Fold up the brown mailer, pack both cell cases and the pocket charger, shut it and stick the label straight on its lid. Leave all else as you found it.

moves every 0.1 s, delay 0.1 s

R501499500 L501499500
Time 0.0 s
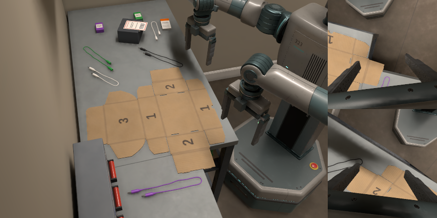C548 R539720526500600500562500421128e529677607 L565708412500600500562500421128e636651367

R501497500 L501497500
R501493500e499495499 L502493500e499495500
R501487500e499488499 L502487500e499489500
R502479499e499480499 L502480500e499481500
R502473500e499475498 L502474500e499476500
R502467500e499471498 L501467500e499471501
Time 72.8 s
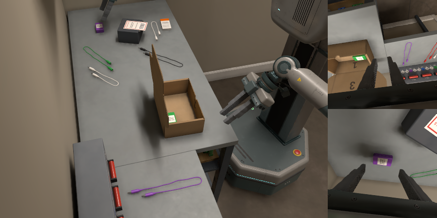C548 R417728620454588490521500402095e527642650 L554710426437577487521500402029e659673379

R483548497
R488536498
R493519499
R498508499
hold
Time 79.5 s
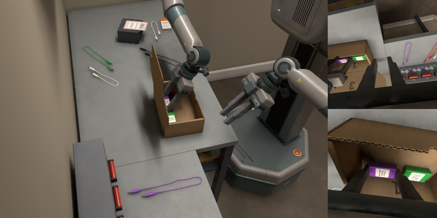C548 R502744474454588490521500402072e509657557 L554710426437577487521500402029e659673379

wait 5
R501498501500500500510
R501498501500500500508
hold
hold
R500485501
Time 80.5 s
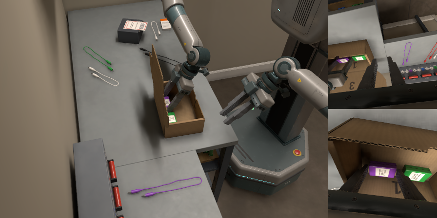C548 R503744474454588490521500402080e509656557 L554710426437577487521500402029e659673379

R500460501
R500435502e494460503
R501421503e493451507
R502423514e493450515
R502435533501501499500
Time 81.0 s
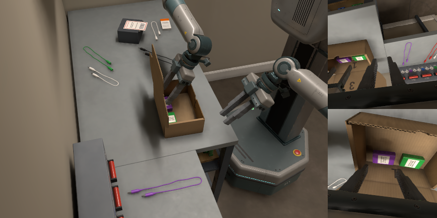C548 R502728474454588490521500402080e507646559 L554710426437577487521500402029e659673379

R502454555501501498500
R502474572501501497500
R503490582501501497500e495493578
R503498585501501497500e500496580
R504500586501501496500e506498583
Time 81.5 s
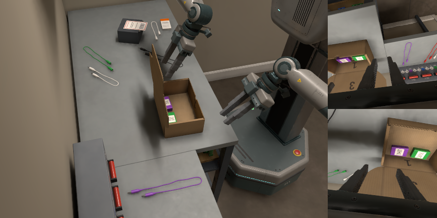C548 R503709494456589491521500402080e504635579 L554710426437577487521501402029e659673379

R504501586501501496500e511499586
R504501586501502496500 Le499502501
R504500586501502496500
R505501586501501496500
R504499585501501496500e540499588
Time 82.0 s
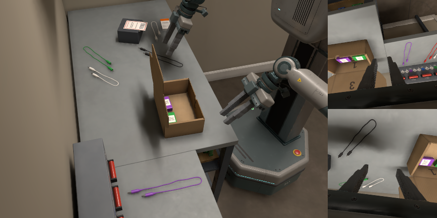C548 R504710529460591492519499402080e508634615 L554710426437577487521500402029e659673379

R504499585501501497500
R504500585501501497500
R505500585501501497500
R505499584501501496500
R504499584502502496500
